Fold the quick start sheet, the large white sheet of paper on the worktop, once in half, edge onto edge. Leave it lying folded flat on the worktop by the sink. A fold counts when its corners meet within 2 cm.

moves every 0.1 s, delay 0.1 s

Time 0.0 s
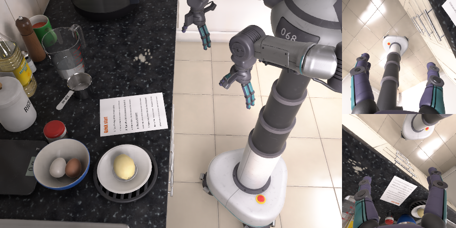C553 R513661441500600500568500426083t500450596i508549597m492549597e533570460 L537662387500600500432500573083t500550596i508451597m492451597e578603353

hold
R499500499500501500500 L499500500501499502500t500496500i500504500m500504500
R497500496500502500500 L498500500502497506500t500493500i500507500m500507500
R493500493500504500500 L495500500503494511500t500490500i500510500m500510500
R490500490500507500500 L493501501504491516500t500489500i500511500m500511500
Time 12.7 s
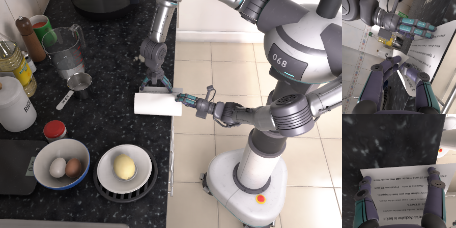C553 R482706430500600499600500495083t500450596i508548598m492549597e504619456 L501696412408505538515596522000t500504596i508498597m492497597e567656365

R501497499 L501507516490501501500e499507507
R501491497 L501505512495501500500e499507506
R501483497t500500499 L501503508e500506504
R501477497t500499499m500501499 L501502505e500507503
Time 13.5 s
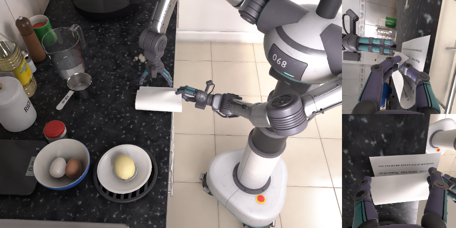C553 R482695428500600500600500498083t500450596i508549597m492549597e508614458 L501701421409512539514599503000t500504596i508498597m492497597e567662369

R499499484500497500500 L501503518e502515510
R499504487500498500500 L501502515e503512507
R499504492 L501501508e501508505
L501500503e500503502
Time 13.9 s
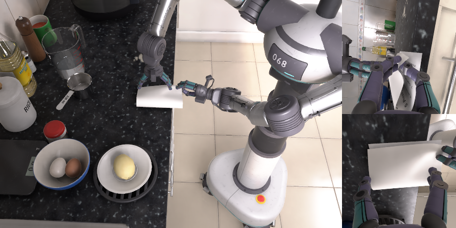C553 R482694421500600500600500502083t500450596i508549597m492549596e507614454 L502702428409512539514599503000t500504596i508498597m492497597e567667373

Le500501501
hold
hold
R501504499 L500500500499500501500
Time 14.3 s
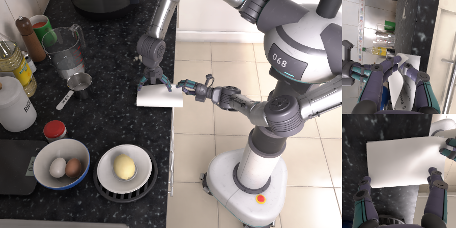C553 R481695421500600500600500503083t500450596i508549597m492549596e507615453 L502702429409512539514599503000t500504596i508498597m492497597e568668373

R501508497 L500501500e502505499
R500510495 Le503507498
R500510493 L501501500
R500510492 L501501500
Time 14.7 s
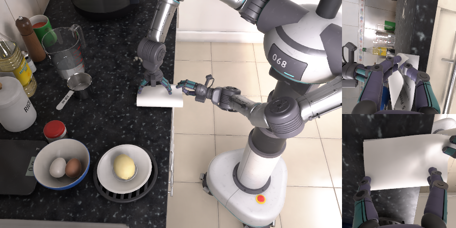C553 R481698419500600500600500503083t500450596i508549597m492549596e506617452 L502703429409512539514599502000t500504596i508498597m492497597e568670373

R500510492 L500503500
R500509493 L500503500
R500508493 L500503500
R500508492 L500503500
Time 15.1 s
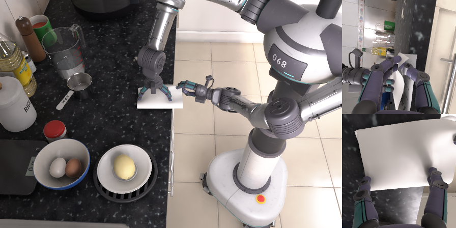C553 R481702416500600500600500503083t500450596i508549597m492549596e505620448 L502704429409511539514599502000t500504596i508498597m492497597e569671373

R500507492 L500502500t500497499i500502499
R500507493 Lt500500499i500499499m500500499
R500506494 L501499500t500505500i500494500m500495500
R499505496 L501498500t500508500i500491500m500492500
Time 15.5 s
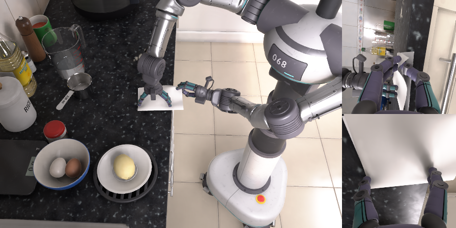C553 R481705413500600500600500503083t500450596i508549597m492549596e504623444 L502705429409512539514599503000t500504596i508498597m492497597e569671374

R500504498 L500498500i500491500m500492500
L500498500
R499502500 L500498500i500497500
R496502500 L503499500
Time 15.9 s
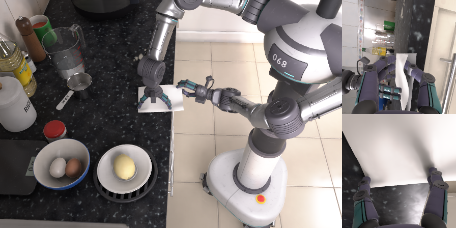C553 R481706412500600500600500503083t500449596i508549597m492549596e504624443 L502704429409511539513599502011t500512596i508489596m492490597e569671373

R493502501m500500501 L506500499
R487502502 L509500499e504503494
R482502502i500499501m500499501 L512500499t500502500i500498500m500498500
R481502501 L514500500t500506500i500494500m500494500
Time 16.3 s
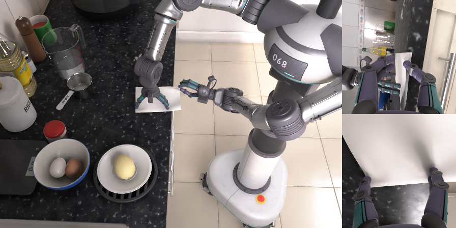C553 R478706412500600500600500503083t500450596i508550596m492550597e503626444 L504704429409512539514599502013t500512596i508488596m492488597e569671372

R482502501i500498501 L513500500t500509500i500491500m500491500
R486502501500499500500m500498501 L510499500t500511500i500489500m500489500
R490502502 L507500499t500509500i500491500m500491500
hold
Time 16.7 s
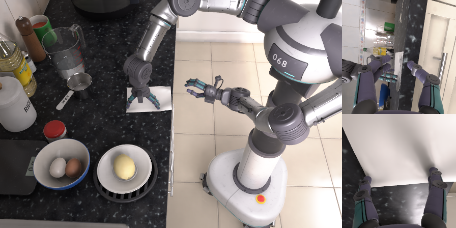C553 R471706412500600500600500503083t500451596i508550597m492550597e502630444 L510704429409511539514599502028t500520596i508481596m492481597e571671369

R498502501m500497501
Ri500497501 Lm500498500
hold
hold
R500496501
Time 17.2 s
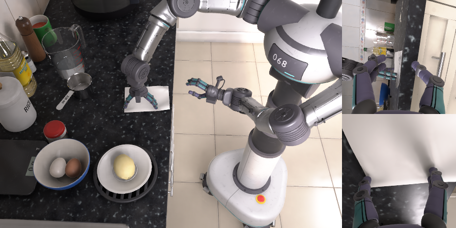C553 R470706412500600500600500503083t500450596i508550597m492550597e502631444 L511704429409511539513599502039t500525596i508475596m492475597e571671368

R500489502
R500479506i500499500m500499500
R501471511i500501499m500501499
R501470516
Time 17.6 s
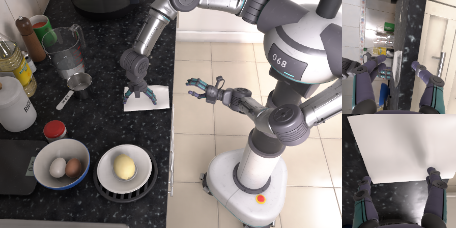C553 R470700414500600500600500503083t500450596i508547597m492548597e502628446 L510704429409512539514599502039t500526596i508475596m492475597e571671368

R501473520
R501481519i500501500m500501500
R501488514
R501495508
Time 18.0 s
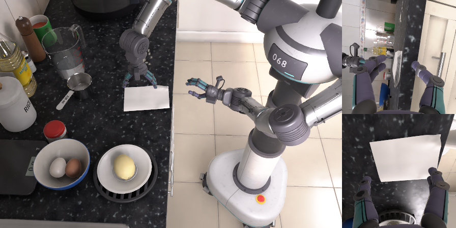C553 R470690421500600500600500503083t500450596i508549596m492549597e504619454 L510704429409512539514599502039t500526596i508475596m492475597e571671368

hold
hold
hold
R502503496500499500500
R505507492500497500500
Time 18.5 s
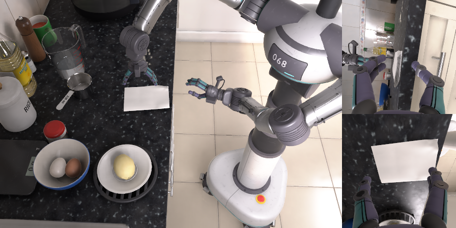C553 R470690423500600500600500503083t500450596i508549597m492549597e505618456 L510704429409512539514599502039t500526596i508475596m492475597e571671368

R508512487500496500500
R511517483500496500500
R512519481500496500500
R511518482500496500500
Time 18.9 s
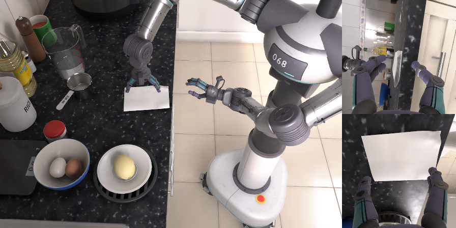C553 R473695418500600500600500508083t500450596i508549597m492549597e504620451 L510704429409512539514599502039t500526596i508475596m492475597e571671368

R508514487500497500500
R505511492500498500500
R502510496500498500500
R501510499
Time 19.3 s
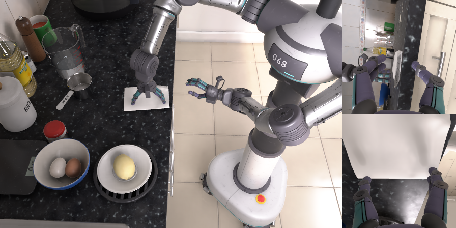C553 R477701412500600500599500513083t500450596i508549597m492549597e504624445 L510704429409512539514599502039t500526596i508475596m492475597e571671368

R500509500
R500508501
R500507500
R500506500
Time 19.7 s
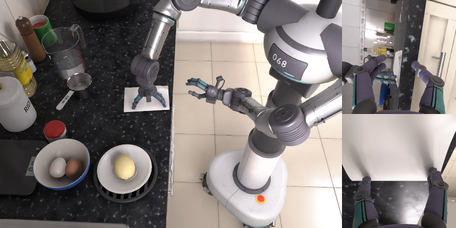C553 R477705411500600500599500514083t500450596i508549597m492549597e503626444 L510704429409512539514599502039t500526596i508475596m492475597e571671368

hold
hold
hold
R501486500
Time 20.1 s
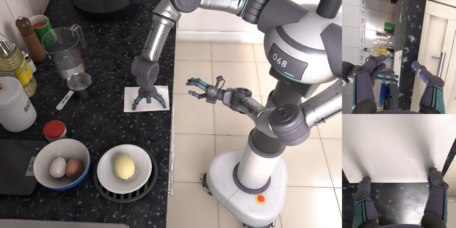C553 R477706411500600500599500514083t500450596i508549597m492550597e503627444 L511704429409511539514599502039t500526596i508475596m492475597e571671368

R501469500m500499500
R501460501
R501461501
R500475500
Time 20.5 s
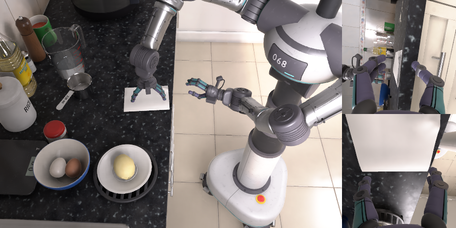C553 R477694412500600500599500514083t500450596i508549597m492549597e505620447 L510704429409511539514599502039t500526596i508475596m492475597e571671368

R500491500m500501500
hold
hold
hold
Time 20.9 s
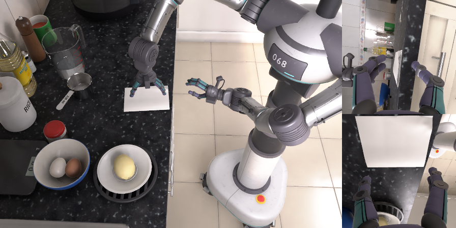C553 R477690412500600500599500514083t500450596i508549597m492550597e506617448 L510704429409512539514599502039t500526596i508475596m492475597e571671368

hold
hold
hold
hold
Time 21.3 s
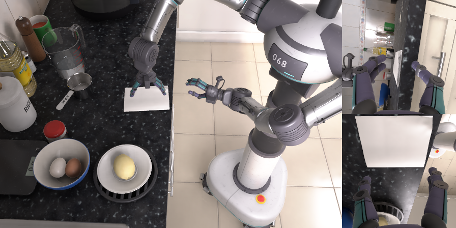C553 R477690412500600500599500514083t500450596i508549597m492550597e506617448 L510704429409512539514599502039t500526596i508475596m492475597e571671368

hold
hold
hold
hold
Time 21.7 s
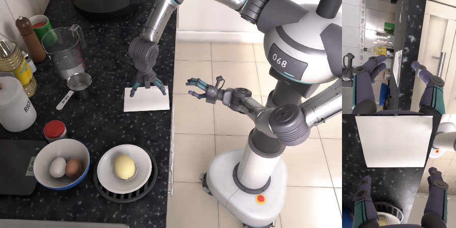C553 R477690412500600500599500514083t500450596i508549597m492550597e506617448 L510704429409512539514599502039t500526596i508475596m492475597e571671368

done
